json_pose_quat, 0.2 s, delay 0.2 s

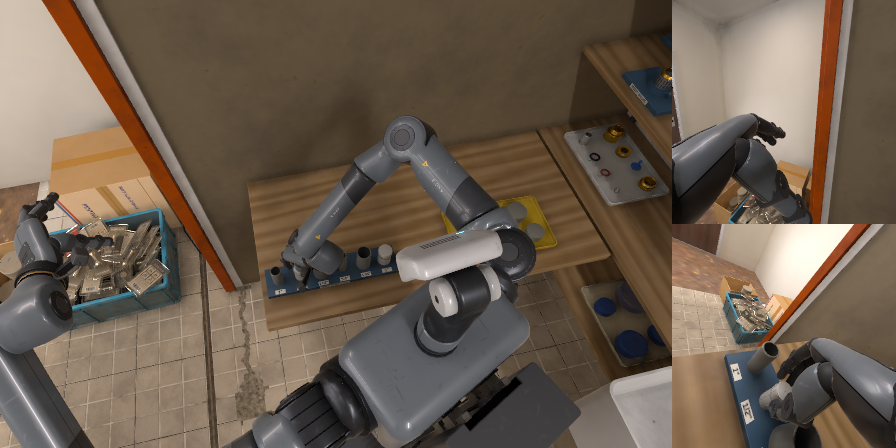R 478 24 79, 0 0 -100, 97 23 0, 30, tips 17 24 123, 26 70 125, 6 70 125, -13 40 66. L 567 372 571, 51 -53 -67, -86 -37 -36, 96, tips 17 13 122, 29 -106 123, 6 -107 125, -18 -107 121. Camera -19 228 1208, 42 -29 -86, -59 -80 -2
{"right": {"position": [0.478, 0.024, 0.079], "rotation": [0.003, 0.621, 0.783, 0.000], "gripper": 0.030, "thumb": [0.017, 0.024, 0.123], "index": [0.026, 0.070, 0.125], "middle": [0.006, 0.070, 0.125], "ring": [-0.013, 0.040, 0.066]}, "left": {"position": [0.567, 0.372, 0.571], "rotation": [0.062, 0.725, -0.558, 0.399], "gripper": 0.096, "thumb": [0.017, 0.013, 0.122], "index": [0.029, -0.106, 0.123], "middle": [0.006, -0.107, 0.125], "ring": [-0.018, -0.107, 0.121]}}

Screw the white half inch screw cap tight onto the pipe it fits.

{"right": {"position": [0.478, 0.023, 0.080], "rotation": [0.003, 0.500, 0.866, 0.003], "index": [0.026, 0.070, 0.124]}, "left": {"position": [0.567, 0.373, 0.571]}}
